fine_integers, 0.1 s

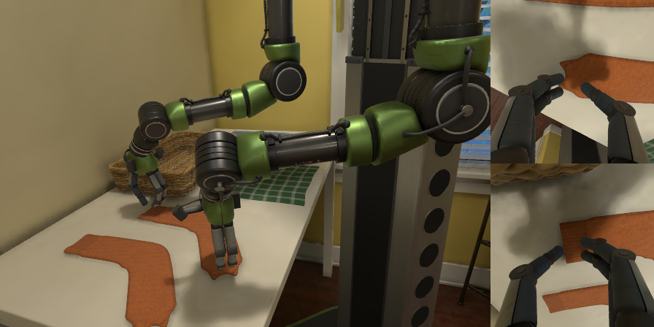R 438 -315 818, -4 3 -100, -69 72 5, 24, tips 0 -22 146, 12 20 146, -12 20 146. L 347 21 818, 0 0 -100, -19 -98 0, 25, tips 0 21 146, 12 -21 147, -12 -21 146. Base. Camera 512 564 1220, -36 -87 -35, -91 41 -7
43846,-31473,81825,11619,-28914,-711,2450,0,-2160,14576,1151,2000,14637,-1152,2000,14637,34696,2059,81845,31247,-2946,-42,2506,0,2149,14551,1151,-2071,14667,-1151,-2062,14613,0,0,0

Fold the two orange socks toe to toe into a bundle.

43797,-31490,79650,11636,-28948,-681,2473,0,-2119,14587,1151,2034,14647,-1152,2034,14647,34707,1962,79594,31238,-2945,20,2535,0,2183,14506,1152,-2081,14624,-1151,-2181,14624,-3,12,1
